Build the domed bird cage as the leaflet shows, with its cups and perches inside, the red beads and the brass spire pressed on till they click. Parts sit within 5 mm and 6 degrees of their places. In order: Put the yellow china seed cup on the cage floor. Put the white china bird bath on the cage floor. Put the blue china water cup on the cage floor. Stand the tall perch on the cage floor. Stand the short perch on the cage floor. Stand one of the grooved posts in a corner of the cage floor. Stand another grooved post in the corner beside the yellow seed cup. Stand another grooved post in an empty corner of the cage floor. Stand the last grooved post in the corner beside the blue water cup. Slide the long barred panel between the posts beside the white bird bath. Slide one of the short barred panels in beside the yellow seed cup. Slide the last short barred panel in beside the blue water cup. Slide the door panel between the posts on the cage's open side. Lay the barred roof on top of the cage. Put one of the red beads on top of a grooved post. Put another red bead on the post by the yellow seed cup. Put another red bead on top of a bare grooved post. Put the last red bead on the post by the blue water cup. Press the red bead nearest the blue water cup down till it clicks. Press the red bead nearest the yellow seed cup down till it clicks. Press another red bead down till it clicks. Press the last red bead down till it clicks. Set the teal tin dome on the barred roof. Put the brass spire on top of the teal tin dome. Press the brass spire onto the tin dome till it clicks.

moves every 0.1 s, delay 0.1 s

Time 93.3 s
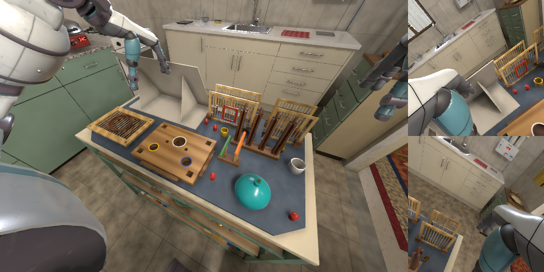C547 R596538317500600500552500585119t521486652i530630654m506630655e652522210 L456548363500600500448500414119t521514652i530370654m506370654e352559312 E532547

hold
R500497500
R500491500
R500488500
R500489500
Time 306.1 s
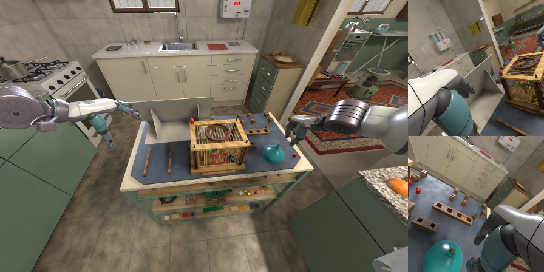C546 R607620362500600501505499600017t522532654i523584655m509554593e674533247 L425587345525596515455525415119t521514652i530371654m505370655e335536221 E486546

R539530498
R531531499
R518528499
R506521500
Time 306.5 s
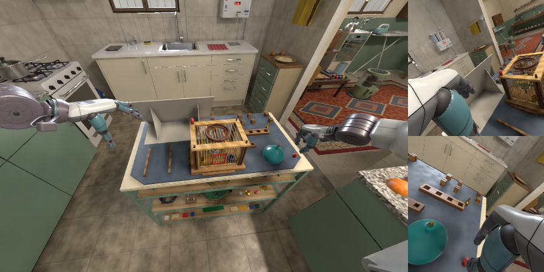C546 R624633362500600500505500600017t522532654i523584655m509554593e675531243 L425587345525596515455525415119t521514652i530371654m505370655e335536221 E486546

R500512500
R499503500
hold
hold
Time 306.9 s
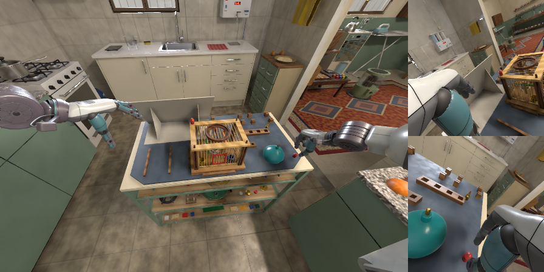C546 R626639361500600500505500600017t522532654i523584655m509554593e674532245 L425587344525596515454525415119t521514652i530371654m505370655e335536221 E486546

R501510500
R501521500500499499500
R500524501
R501520501
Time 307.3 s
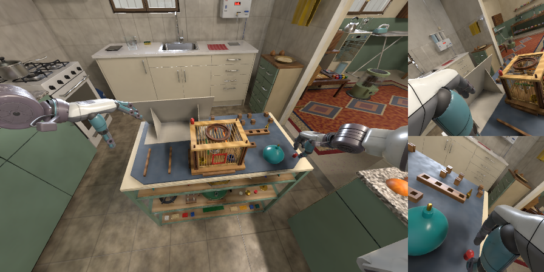C546 R626643362501600500505500600017t522532654i523584655m509554593e674533247 L425587345525596515454525415119t521514652i530371654m505370655e335536221 E486546

R500512500
R500504499
hold
hold
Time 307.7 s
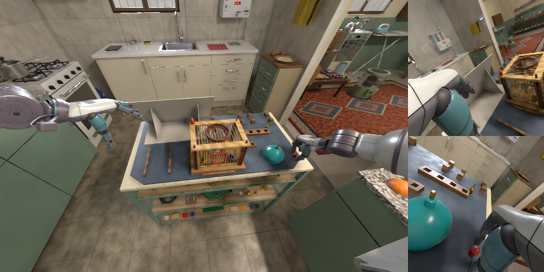C546 R626648362501600500504500600017t522532654i523584655m509554593e674535249 L425587344525596515454525415119t521514652i530371654m505370655e335536221 E486546

Rt500503500i500498500
Rt500506500i500495500
hold
Rt500506500i501495500
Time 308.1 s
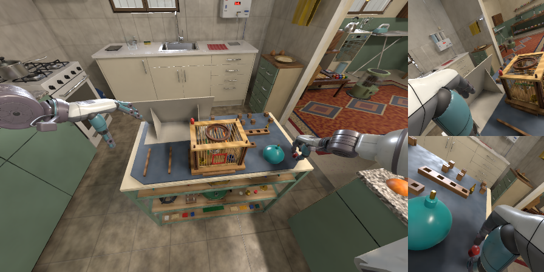C546 R626648362501600500504500600013t522535654i523582655m509554593e674535249 L425587344525596515454525415119t521514652i530371654m505370655e335536221 E486546

Rt500505500i501495500
Rt500505500i501495500
Rt499505500i500495500
Rt500503499i500497499m500500499
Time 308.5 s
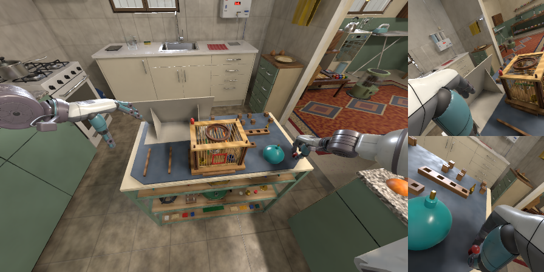C546 R626648362501600500504500600004t522541654i524577655m509554593e674535249 L425587345525596515454525415119t521514652i530371654m505370655e335536221 E486546

Rt501507497i501493497m500500497
Rt502511496i502489496m500499496
R500499500t501512497m500500496
R500493500t501511497m500500496
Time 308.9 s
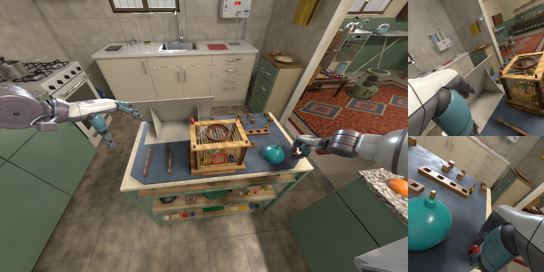C546 R626648362501600500504500600002t522542653i524575654m509554590e674535249 L425587344525596515454525415119t521514652i530371654m505370655e335536221 E486546

R500487500t501507498i501494498m500500496
R500486500t500504499i500496499m500500496
R499488500m500500496e501499494
R499492500t501504499m500500497e501500495
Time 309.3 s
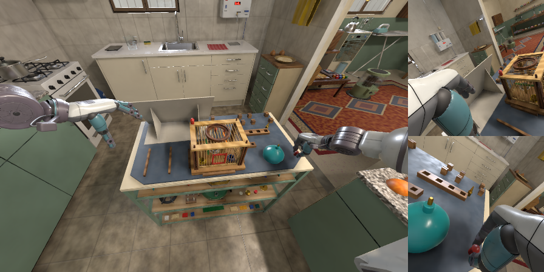C546 R626644362501600500504500600002t521542653i524575654m509554585e674533247 L425587345525596515454525415119t521514652i530371654m505370655e335536221 E486546

Rm500501497e501501496
hold
hold
hold
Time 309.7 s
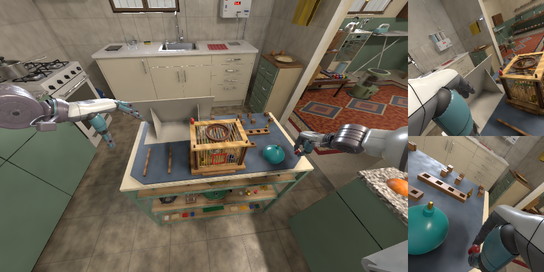C546 R626642361501600500504500600003t522542653i524576655m509555581e674533246 L425587344525596515454525415119t521514652i530371654m505370655e335536221 E486546

hold
R497489500
R492478500
R481468499
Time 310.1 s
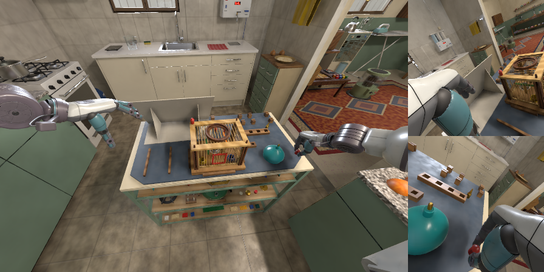C546 R625640361501600500504500600003t522542653i524576655m509555581e674533245 L425587344525596515454525415119t521514652i530371654m505370655e335536220 E486546

R469463498
R460463498
R457467498t501505499i501494499
R455470498t501507498i501493498m500500499
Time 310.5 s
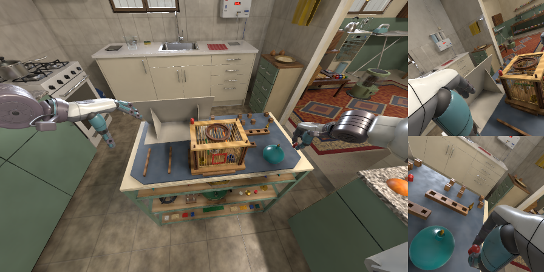C546 R614625361501600501505499600003t522542653i524576655m509555581e674532244 L425587344525596515454525415119t521514652i530371654m505370655e335536221 E486546

R454471497500500501500t501508498i501492498m500501498
R453471497t501509497i501491497
R452472496500499500500t501510497i501490497
R452473496499494500500t501511497i502490497m500500499
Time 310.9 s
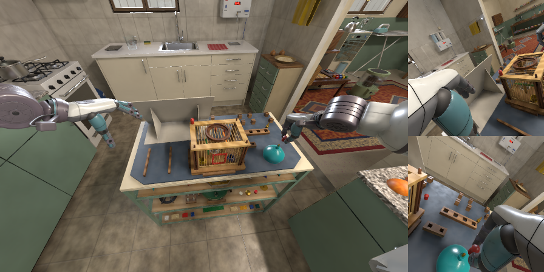C546 R594612359500600501505499600003t522542653i524575655m509556580e673534252 L425587344525596515454525415119t521514652i530371654m505370655e335536221 E486546

R452473496499488500500
R452473495500484500500
R452474494500483500500t501509497i501491497
R452475493500483501500t501510497i501490497
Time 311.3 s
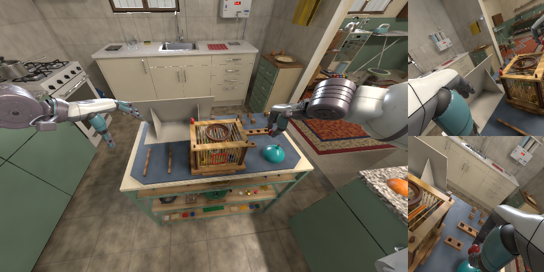C546 R573600357501600501490499599002t522543653i524575655m509556579e670539263 L425587344525596515454525415119t521514652i530371654m505370655e335536221 E486546

R451477493500482501500e488506531
R451480492500482500500e487504533
R451482491500482500500e484504535
R450486489500481501500t501508498i501492498e482506535
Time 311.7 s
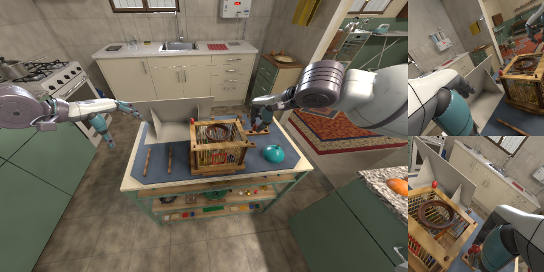C546 R552590354501600502464499593002t521543653i524575654m509556579e665542277 L425587345525596515454525415119t521514652i530371654m505370655e335536221 E486546

R449488489500481501500t501507498i501493498e479507537
R448491488500482500500t501508498i501491498e476507540
R447492488500482500500t501507498i501492498e473506541
R447495488500482501500t501503499i501496499e470507540
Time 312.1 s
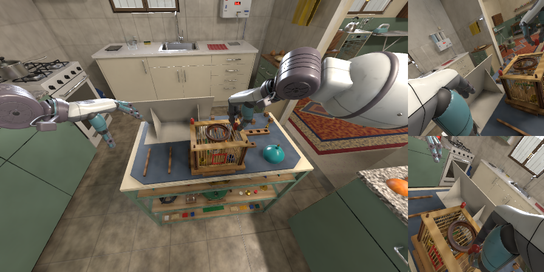C546 R530585349500600502440498580002t521543653i524575655m509556579e655545294 L425587345525596515454525415119t521514652i530371654m505370655e335536221 E486546

R447497488499483501500t501504499m500500501e467507540
R447501488500484501500t501504499m500500502e464508539
R448505488500486501500
R456515489500491500500t501505499
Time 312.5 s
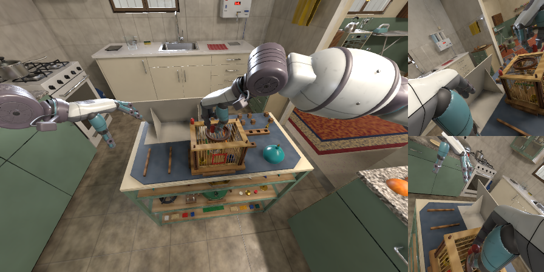C546 R506583344500600502421498562003t522542653i524575655m509556579e641548312 L425587344525596515454525415119t521514652i530371654m505370655e335536221 E486546

R467523492500496500500t501504499m500499501
R482526495t501505499i500495499
R494522498
R500513499t501506498i501494498m500500499
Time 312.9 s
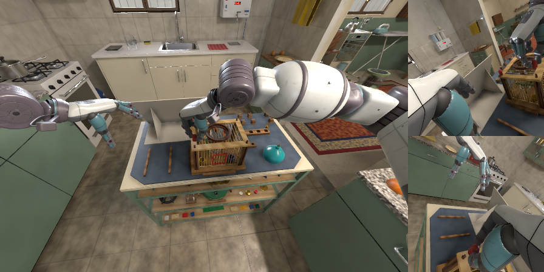C546 R492592340500600502416499555003t522542653i524575655m509555581e629554321 L425587344525596515455525415119t521514652i530371654m505370655e335536221 E486546

Rt501504499i501496498
Rm500501500
Ri500496499m500500501
R500501501t500504499
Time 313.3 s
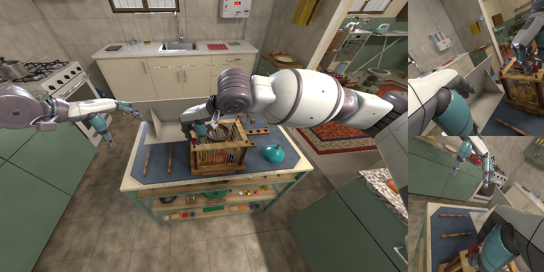C546 R491595340499600502416498555003t522542653i524575654m509555580e628556321 L425587344525596515454525415119t521514652i530371654m505370655e335536221 E486546

R501503501501500501500
R501506500502500501500
R501507500e503500498
R500507500501500500500
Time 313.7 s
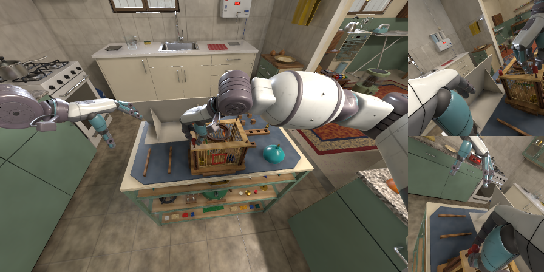C546 R492597340499600503416497555003t522542653i524575655m509555581e629557320 L425587344525596515454525415119t521514652i530371654m505370655e335536221 E486546

R500507500
R500507500
R500504501
hold
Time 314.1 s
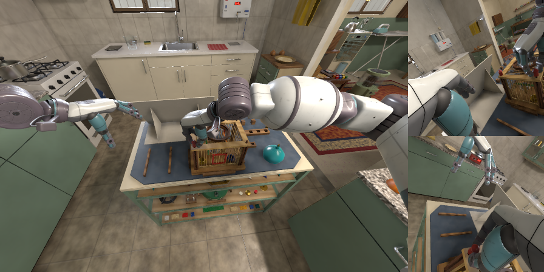C546 R492600340499600504416497555003t522542653i524575655m509555581e630557320 L425587344525596515455525415119t521514652i530371654m505370655e335536221 E486546

hold
hold
R500502499501500501500
R500504499
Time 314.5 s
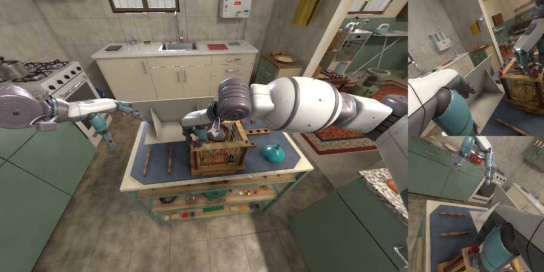C546 R492600340499600504416497555003t522542653i524575655m509555581e629558320 L425587344525596515454525415119t521514652i530371654m505370655e335536221 E486546

hold
hold
hold
Rt500502500i500498500
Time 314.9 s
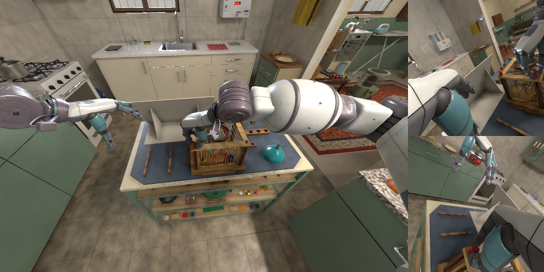C546 R492601340498600505416495555003t522542653i524575655m509555581e630558319 L425587344525596515454525415119t521514652i530371654m505370655e335536221 E486546

Rt500499500i500499500
Ri500501500
hold
Rt500499500i500501500
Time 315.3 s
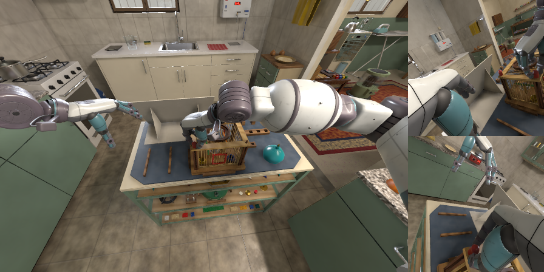C546 R492601340498600505416495555005t522540653i524576655m509555581e630558319 L425587344525596515454525415119t521514652i530371654m505370655e335536221 E486546

Ri500502500
Rt500495500i499505500
Rt500492500i499507500m500501504
Ri499505500m500501505
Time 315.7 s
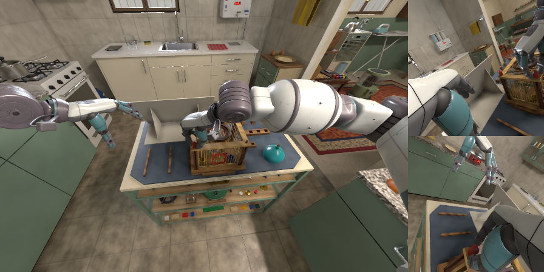C546 R492601340498600505416495555010t521537653i523580655m509555581e630558319 L425587344525596515454525415119t521514652i530371654m505370655e335536221 E486546

Rm500500505
Rm499501504
Rm499500503
Rm500500503
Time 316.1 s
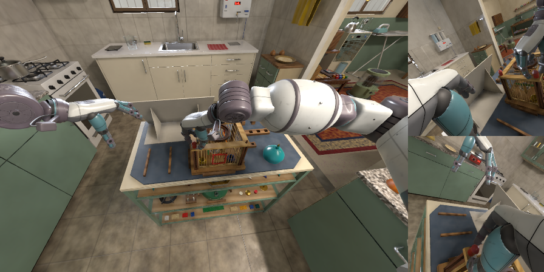C546 R492601340498600505416495555017t521532653i523584655m509556588e630558319 L425587344525596515454525415119t521514652i530371654m505370655e335536221 E486546

hold
Rm500500502
Rm500500502
hold
R500495500m500499502
R500484500
R503476505
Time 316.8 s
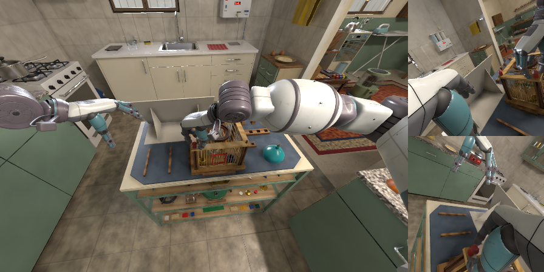C546 R492600340498600505416495555017t521532653i523584655m509555592e630558319 L425587344525596515454525415119t521514652i530371654m505370655e335536221 E486546

R508473514499501501500
R515475527496504503500
R522481539494507505500e517489487
R527487546493510507500e521492483
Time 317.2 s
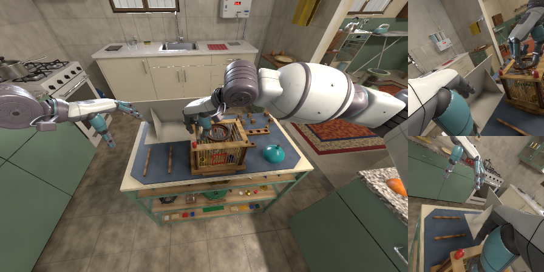C546 R495590346496600503418495557017t521532653i523584655m509554593e633553318 L425587344525596515455525415119t521514652i530371654m505370655e335536221 E486546

R530492547492511509500e521497481
R532496545491511509500e518500482
R534499544491511509500e517501482
R534505544491512509500e516502483
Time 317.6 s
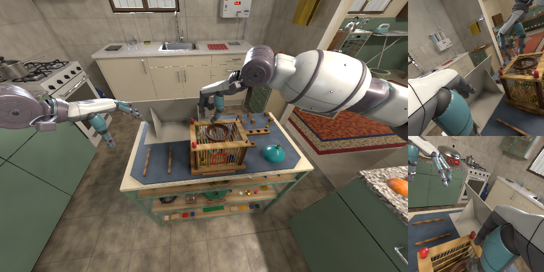C546 R507585365484598492428494569017t521532653i523584655m509554593e641551311 L425587344525596515455525415119t521514652i530371654m505370655e335536221 E486546

R534512543491512509500
R531519542492512509500
R528525541492511508500
R526531539492510508500
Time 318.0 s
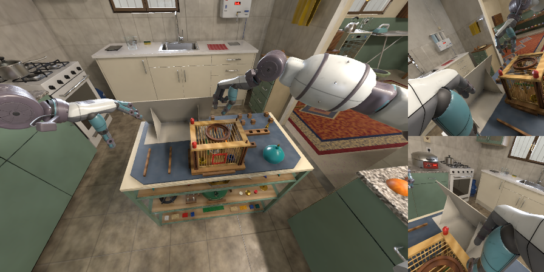C546 R520589383468593483442495581017t521532653i523584655m509554593e646553305 L425587344525596515455525415119t521514652i530371654m505370655e335536221 E486546

R523534537493510507500
R520537534495508505500
R517541530e493514504
R513546525500502501500e492514505
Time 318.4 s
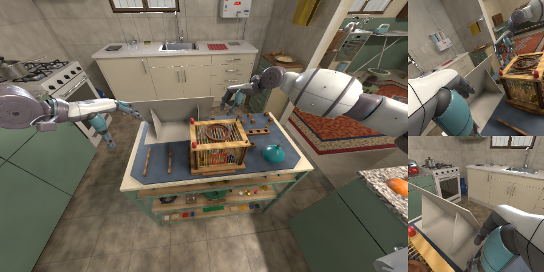C546 R530603399456587477453500588017t521532653i523584655m509554593e645560305 L425587344525596515455525415119t521514652i530371654m505370655e335536221 E486546

R510548519501501500500e491516505
R507551513e491519504
R504549508e491519503
R502544504e493517501
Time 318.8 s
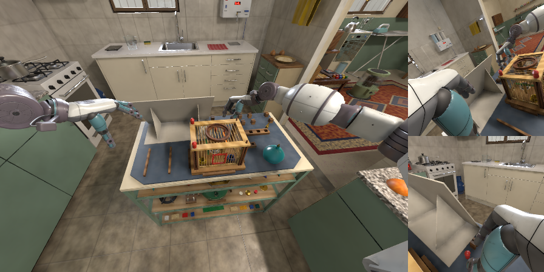C546 R535624408455586477455500589017t521532653i523584655m509554593e641567307 L425587344525596515454525415119t521514652i530371654m505370655e335536221 E486546

R500531501e495512500
R500520500
hold
hold
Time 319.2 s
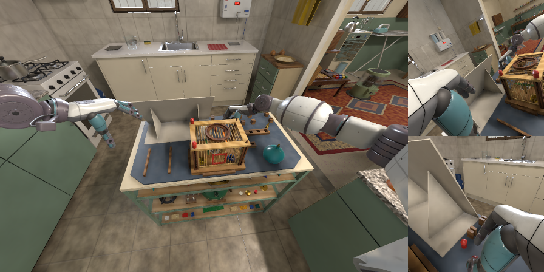C546 R536639409455587478455499589017t521532653i523584655m509554593e638573307 L425587344525596515454525415119t521514652i530371654m505370655e335536221 E486546

hold
hold
R500491500
R500481500
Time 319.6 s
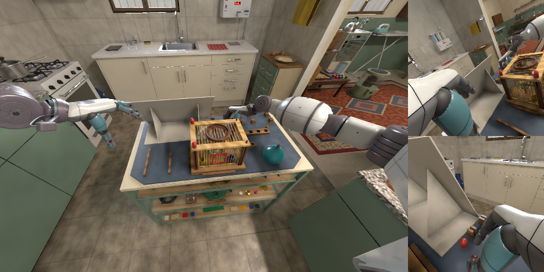C546 R536639409455587478455499589017t521532653i523584655m509554593e638573307 L425587344525596515454525415119t521514652i530371654m505370655e335536221 E486546

R500470500
R500464499
R500462500e505483501
R500464500
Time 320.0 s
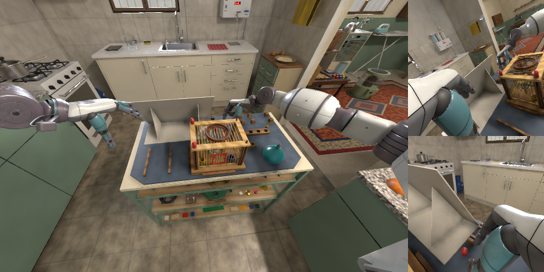C546 R536625409455587478455499589017t521532653i523584655m509554593e640569307 L425587344525596515454525415119t521514652i530371654m505370655e335536221 E486546

R500471500
R500480500
R500490500
hold
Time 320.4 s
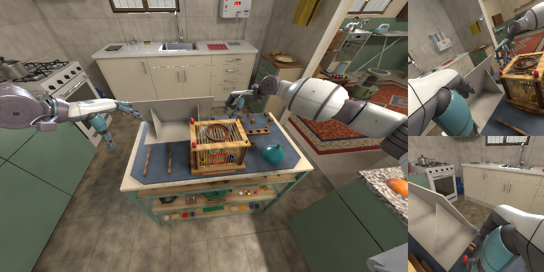C546 R536614409455587478455499589017t521532653i523584655m509554593e641564307 L425587344525596515454525415119t521514652i530371654m505370655e335536221 E486546

R500500500
hold
R501499501
R507494503
R514491506
R521500509
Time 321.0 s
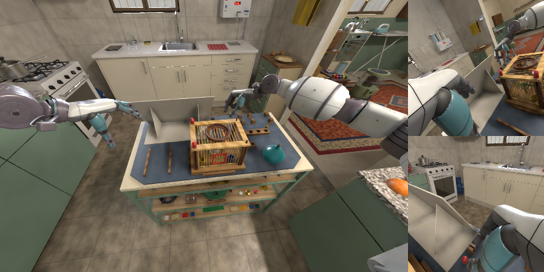C546 R537613410455587478455499589017t521532653i523584655m509554593e642563307 L425587344525596515454525415119t521514652i530371654m505370655e335536221 E486546

R524516511
R517534509e498510499
R506545505e495514501
R494549498e493517501
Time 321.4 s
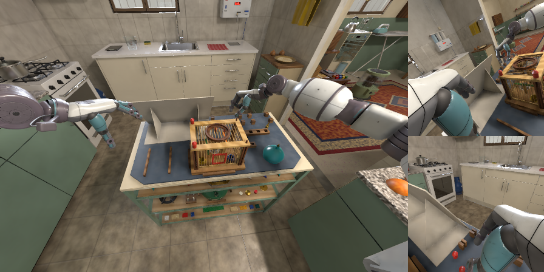C546 R545619414455587478455499589017t521532653i523584655m509554593e642565306 L425587344525596515455525415119t521514652i530371654m505370655e335536221 E486546

R487544494e493517501
R486534494e494513501
R490524494
R495510497
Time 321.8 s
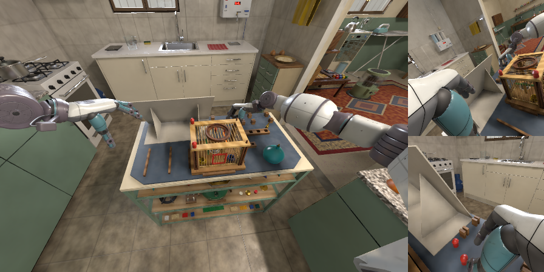C546 R541637412455587478455500589017t521532653i523584655m509554593e639572307 L425587344525596515454525415119t521514652i530371654m505370655e335536221 E486546

hold
hold
R500500500
R499502500
R496509498
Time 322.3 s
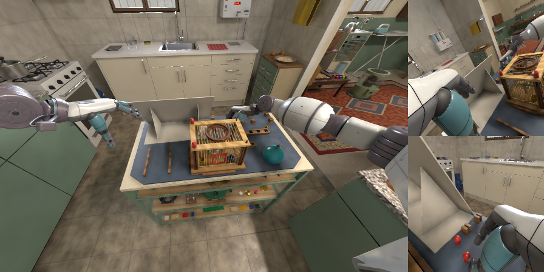C546 R540640411455587478455499589017t521532653i523584655m509554593e638573307 L425587344525596515454525415119t521514652i530371654m505370655e335536221 E486546

R492517495500499500500
R490520494
R491517496
R495510498
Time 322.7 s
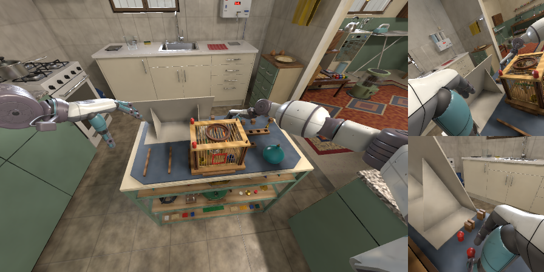C546 R537646410456587478454499589017t521532653i523584655m509554593e637576307 L425587344525596515454525415119t521514652i530371654m505370655e335536221 E486546

hold
hold
hold
Rt500501500i500498500
Rt500505500i501495500
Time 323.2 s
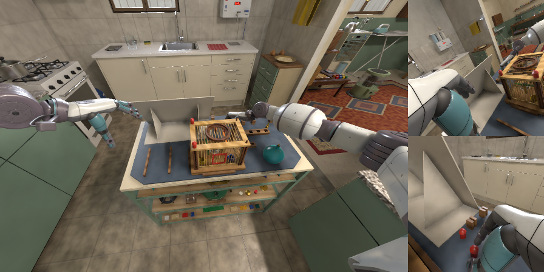C546 R536649409456587478454499589017t522532653i523584655m509554593e636577307 L425587344525596515454525415119t521514652i530371654m505370655e335536221 E486546

Ri501494500
Rt500504500i501494500
Rt500504500i501495500
Ri500495500
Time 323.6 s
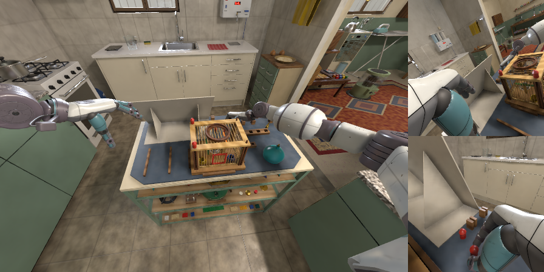C546 R536648409456587478454499589008t522537653i524577655m509554593e636577307 L425587344525596515454525415119t521514652i530371654m505370655e335536221 E486546

Rt499504500i500495500
Rt499500500i500499500
Rt500504499i501495498m500500499
Rt501509498i501491497m500499496
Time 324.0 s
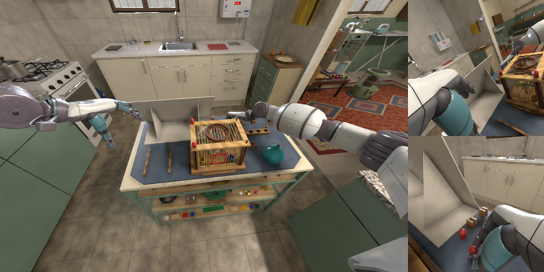C546 R536648409456587478454499589005t521539653i524574655m509554593e636577307 L425587344525596515454525415119t521514652i530371654m505370655e335536221 E486546

R500499500t502511497i502489497
R503494501m500500496
R506489503t502512497i502489497m500500496
R507487503t501511497m500500496
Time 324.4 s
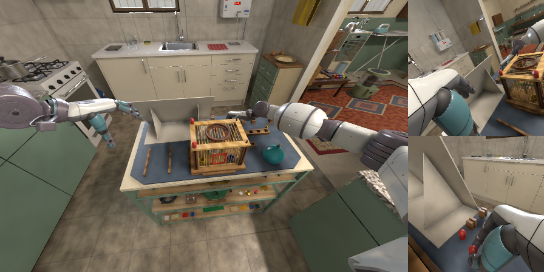C546 R537647410456587478454499589002t522541653i524573655m509554588e636577307 L425587344525596515454525415119t521514652i530371654m505370655e335536221 E486546

R506489503t501507498i501492497m500500496
Rt501504499i500495499m500500496
Rm500500497
Rt501505499m500501498
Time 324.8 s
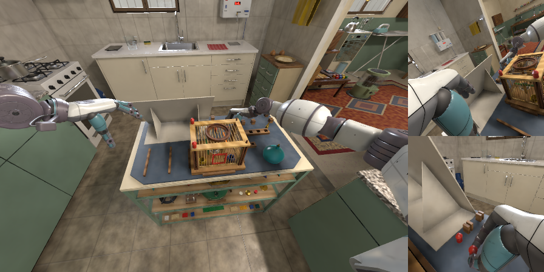C546 R539643411456587478454499589003t521540653i524573655m509554583e637575307 L425587344525596515454525415119t521514652i530371654m505370655e335536221 E486546

R500500500i501495498
R500498500
R500490500e502492501
R500479499
